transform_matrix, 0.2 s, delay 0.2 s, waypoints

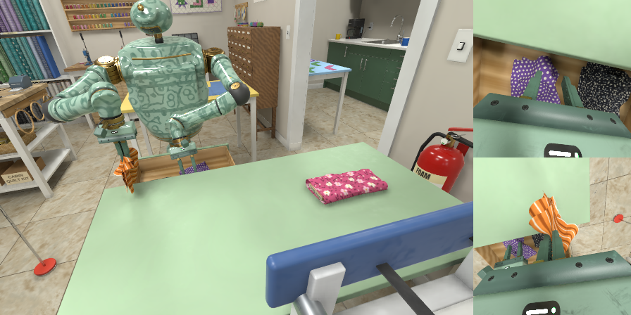R 526 -170 947, 0 0 -100, -2 -100 0, 4. L 425 31 777, 35 9 -93, 0 -99 -10, 40. Base. Camera 1294 47 1338, -84 19 -51, 25 97 -5
right matrix: 1.000 -0.015 -0.002 0.526 -0.015 -1.000 -0.003 -0.170 -0.002 0.003 -1.000 0.947; gripper: 0.004
left matrix: 0.938 -0.004 0.346 0.425 -0.039 -0.995 0.094 0.031 0.344 -0.102 -0.933 0.777; gripper: 0.040
base: 0.000 0.000 0.000

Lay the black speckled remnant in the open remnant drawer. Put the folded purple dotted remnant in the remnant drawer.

right matrix: 1.000 -0.015 -0.003 0.526 -0.015 -1.000 -0.008 -0.170 -0.003 0.008 -1.000 0.947; gripper: 0.006
left matrix: 0.929 0.034 0.368 0.425 0.001 -0.996 0.087 0.035 0.369 -0.081 -0.926 0.771; gripper: 0.046
